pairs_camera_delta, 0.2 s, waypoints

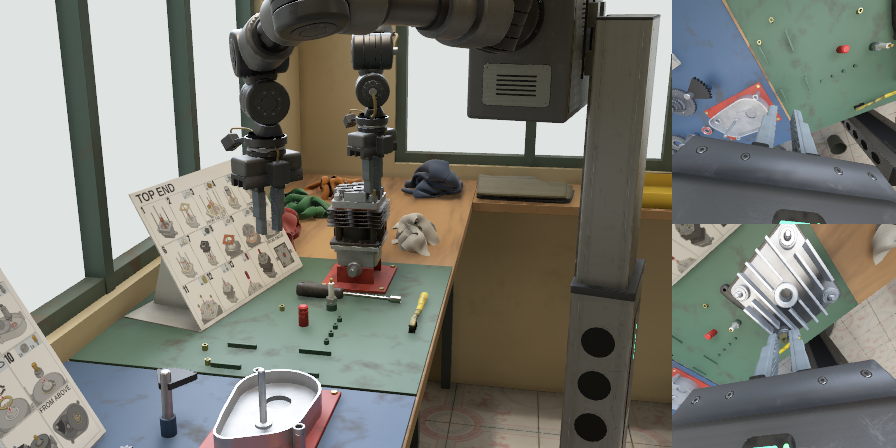R 79 -82 1698, 2 96 28, 68 -22 70, 16. L -112 2 1314, 1 96 28, 80 -18 57, 20. Base. Camera 1435, -1 -96 -28

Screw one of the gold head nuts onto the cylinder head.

R: position x=+0 y=+0 z=+0 rotation rx=-0.7 ry=-31.3 rz=-9.1 | L: position x=+0 y=+0 z=+0 | base forward=+0 left=+0 turn_left=+0.0
